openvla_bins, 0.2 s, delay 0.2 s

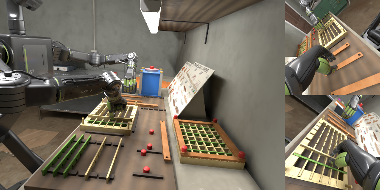R -135 102 799, -12 94 33, 19 -31 93, 0, tips 15 40 124, 17 55 125, 7 45 63, -10 43 56, -22 42 51. L -101 -36 1139, -7 96 28, 7 -27 96, 17, tips 15 -31 124, 21 -63 126, 5 -63 126, -13 -63 121, -27 -66 109. Base. Camera 1232, 7 -96 -28

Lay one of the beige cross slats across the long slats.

128 129 128 128 128 128 0 128 128 128 128 128 128 128 128 128 128 128 128 128 128 128 128 128 128 128 128 128 45 128 128 128 128 128 128 128 128 128 128 128 128 128 128 128 128 128 128
